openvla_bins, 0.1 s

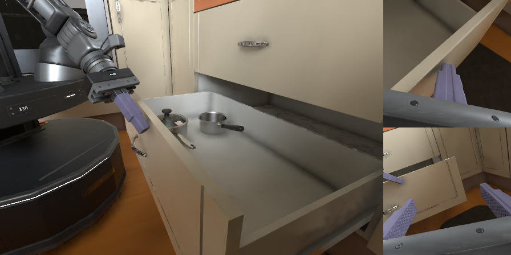R -428 110 151, 98 -2 21, 19 47 -86, 110. L -111 -2 437, 59 80 -8, -56 34 -76, 0. Camera 400, -1 -91 -40

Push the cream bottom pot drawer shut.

128 128 128 128 128 128 255 140 126 133 127 120 124 0
